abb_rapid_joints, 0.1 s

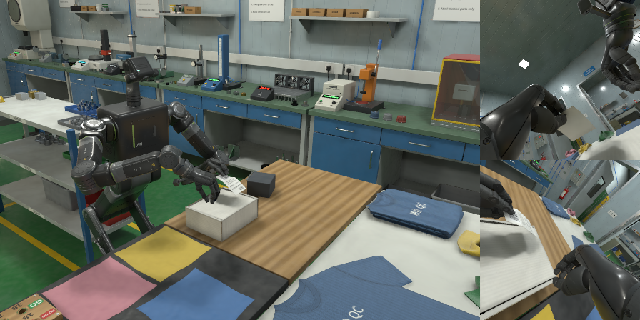R joints 78 37 -63 87 76 -59 0, 599 -108 985, 12 12 -99, 70 70 17, 3, tips 15 38 124, 21 56 125, 4 55 126, -13 56 121, -28 58 109. L joints 39 24 -71 113 -72 -78 84, 512 57 1000, 97 10 -20, -20 -2 -98, 0, tips 15 -42 124, 21 -53 125, 4 -53 125, -12 -48 121, -28 -50 109. Torso joints 267. Base. Camera 1551 -1046 1659, -61 71 -36, 76 65 1
T_ROB_R: MoveAbsJ [78.0,37.2,-63.3,87.0,76.3,-59.3,-0.2], vmax, fine, tool0;
T_ROB_R: g_MoveTo 2.6;
T_ROB_R: Set_thumb [14.6,37.8,124.5];
T_ROB_R: Set_index [21.1,55.6,125.3];
T_ROB_R: Set_middle [3.8,55.3,125.6];
T_ROB_R: Set_ring [-12.8,56.0,121.4];
T_ROB_R: Set_little [-28.0,58.5,109.5];
T_ROB_L: MoveAbsJ [39.2,23.8,-71.1,112.9,-72.1,-78.2,84.2], vmax, fine, tool0;
T_ROB_L: g_MoveTo 0.0;
T_ROB_L: Set_thumb [15.5,-41.9,123.9];
T_ROB_L: Set_index [21.3,-52.7,125.4];
T_ROB_L: Set_middle [3.8,-53.2,125.0];
T_ROB_L: Set_ring [-12.0,-47.8,120.8];
T_ROB_L: Set_little [-27.8,-50.5,109.2];
Set_torso [267.3];
Set_base [0.0,0.0,0.0];

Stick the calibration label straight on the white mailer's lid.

T_ROB_R: MoveAbsJ [79.2,34.2,-63.4,82.5,78.6,-60.5,-4.6], vmax, fine, tool0;
T_ROB_R: g_MoveTo 3.0;
T_ROB_R: Set_thumb [14.6,38.1,124.4];
T_ROB_R: Set_index [21.1,55.7,125.6];
T_ROB_R: Set_middle [3.8,55.5,125.7];
T_ROB_R: Set_ring [-12.8,56.7,121.4];
T_ROB_R: Set_little [-27.9,59.1,109.5];
T_ROB_L: MoveAbsJ [40.9,20.2,-72.5,109.6,-71.7,-77.4,84.6], vmax, fine, tool0;
T_ROB_L: g_MoveTo 0.3;
T_ROB_L: Set_thumb [17.1,-52.1,120.5];
T_ROB_L: Set_index [20.5,-44.8,122.4];
T_ROB_L: Set_middle [4.1,-49.3,123.0];
T_ROB_L: Set_ring [-11.9,-47.6,120.7];
T_ROB_L: Set_little [-27.6,-51.0,109.2];
Set_base [0.1,0.0,0.0];
